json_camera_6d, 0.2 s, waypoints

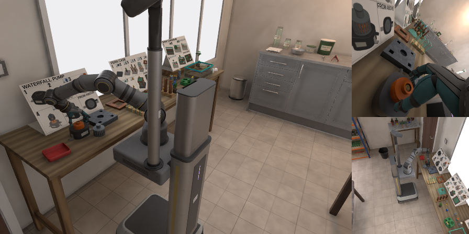R -546 29 1283, -5 87 49, 74 -30 61, 69, tips 12 -2 105, 18 80 106, 4 80 105. Base. Camera 770, 6 -87 -49
{"arm": {"position": [-0.546, 0.029, 1.283], "rotation": [-0.674, -0.397, 0.623, 0.736, -0.300, 0.606], "gripper": 0.069, "thumb": [0.012, -0.002, 0.105], "index": [0.018, 0.080, 0.106], "middle": [0.004, 0.080, 0.105]}, "base": [0.000, 0.000, 0.000]}

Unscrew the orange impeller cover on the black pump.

{"arm": {"position": [-0.546, 0.041, 1.290], "rotation": [-0.612, -0.419, 0.671, 0.789, -0.267, 0.553], "gripper": 0.068, "thumb": [0.012, -0.001, 0.104], "index": [0.018, 0.080, 0.106], "middle": [0.004, 0.079, 0.105]}, "base": [0.000, 0.000, 0.000]}
